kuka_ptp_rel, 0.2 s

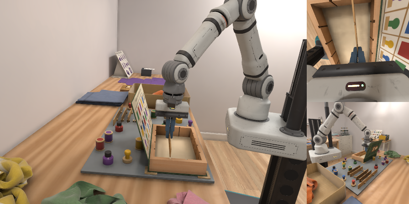R joints -51 33 103 0 45 -53, 397 416 78, 0 0 -100, 97 23 0, 2. Torso joints 452. Camera 286 1101 402, 24 -93 -29, -96 -27 7

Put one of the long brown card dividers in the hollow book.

PTP_REL {A1 -0.01, A2 0.55, A3 0.20, A4 0.01, A5 -0.76, A6 0.00}
GRIP(0.1)
